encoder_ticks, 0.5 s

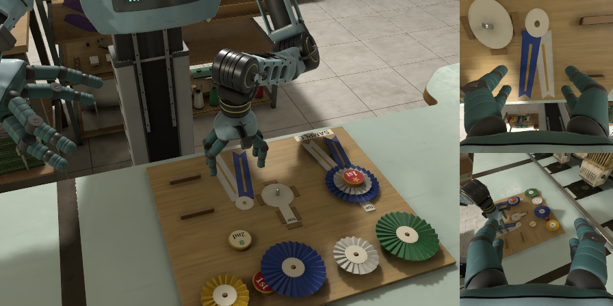R joints 37 45 -6 101 -82 87 -123, 521 -212 1150, 30 80 -52, 91 -40 -8, 112, tips 19 -66 131, 19 66 131, -19 66 131, -19 -66 131. L joints 28 17 -46 109 34 -114 138, 396 71 878, 0 1 -100, -11 -99 -1, 88, tips 19 52 131, 19 -52 131, -19 -52 131, -19 52 131. Torso joints 734. Base. Camera 1043 -186 1510, -70 27 -66, 35 94 0
2469,2563,1984,3195,1117,3037,645,112,19,-66,131,19,66,131,-19,66,131,-19,-66,131,2368,2239,1527,3289,2435,745,3618,88,19,52,131,19,-52,131,-19,-52,131,-19,52,131,734,0,0,2048

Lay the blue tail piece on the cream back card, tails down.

2469,2563,1984,3194,1117,3037,645,112,19,-66,131,19,66,131,-19,66,131,-19,-66,131,2364,2245,1515,3275,2434,770,3619,88,19,52,131,19,-52,131,-19,-52,131,-19,52,131,734,0,0,2048
